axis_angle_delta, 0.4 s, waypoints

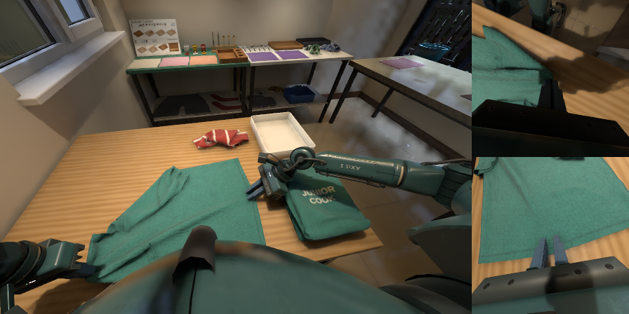R 398 -114 818, 0 68 -74, 100 0 0, 14. L 246 313 846, 7 -18 -98, -16 97 -19, 2. Base. Head -10 46. Camera 108 -14 1312, 68 -12 -72, -17 -99 0

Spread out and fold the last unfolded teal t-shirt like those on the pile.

right position: -0.1 -0.1 -0.6; rotation: -0.91 0.41 -0.04 0.7
left position: -0.5 0.4 -1.5; rotation: -0.52 -0.25 -0.82 2.4; gripper: 0.0
base: 0.0 0.0 0.0
